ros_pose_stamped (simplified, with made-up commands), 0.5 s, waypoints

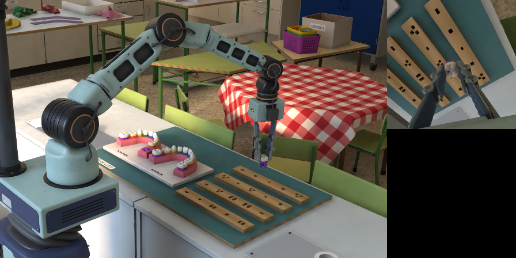R 648 -109 140, 0 -1 -100, 94 -35 1, 26. Base. Camera -650 -1184 882, 63 68 -37, 74 -67 2
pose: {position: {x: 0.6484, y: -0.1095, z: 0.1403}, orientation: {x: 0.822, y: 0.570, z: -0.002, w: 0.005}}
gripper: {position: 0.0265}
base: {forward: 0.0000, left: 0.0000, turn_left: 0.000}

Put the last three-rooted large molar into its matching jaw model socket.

pose: {position: {x: 0.5844, y: 0.0789, z: 0.1415}, orientation: {x: 0.933, y: 0.360, z: -0.002, w: 0.004}}
gripper: {position: 0.0206}
